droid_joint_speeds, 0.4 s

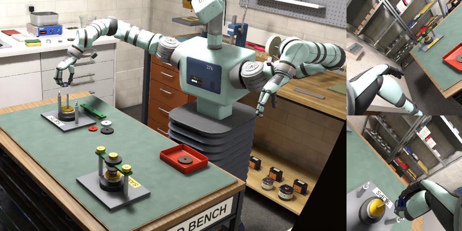R joints 92 90 -77 102 98 -72 67, 557 -367 172, 1 0 -100, 99 -13 1, 18, tips 13 24 104, 20 54 105, 5 55 105. L joints 71 126 -49 111 134 -74 33, 397 459 281, 0 0 -100, -100 0 0, 81, tips 13 10 103, 18 -89 104, 3 -90 105. Torso joints 239. Camera 1547 996 767, -72 -57 -40, -64 76 7

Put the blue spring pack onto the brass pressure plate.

[-0.04, -0.13, -0.02, 0.02, -0.14, 0.01, 0.17, 0.96, 0.000, 0.000, 0.000, 0.000, 0.000, 0.000, 0.000, 0.000, 0.000, 0.00, 0.00, 0.00, 0.00, 0.00, 0.00, 0.00, 0.00, 0.000, 0.000, 0.000, 0.000, 0.000, 0.000, 0.000, 0.000, 0.000, 0.000]
